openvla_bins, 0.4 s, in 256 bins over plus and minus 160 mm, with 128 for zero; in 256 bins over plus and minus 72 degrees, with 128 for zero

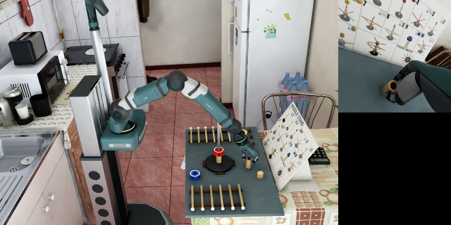R 414 250 1774, -3 74 68, 89 33 -32, 13, tips 15 26 124, 15 65 125, 6 44 64. Base. Camera 1192, -8 -87 -50

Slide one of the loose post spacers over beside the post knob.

132 135 125 128 129 128 0 128 128 128 128 128 128 128 129 128 128 128 128
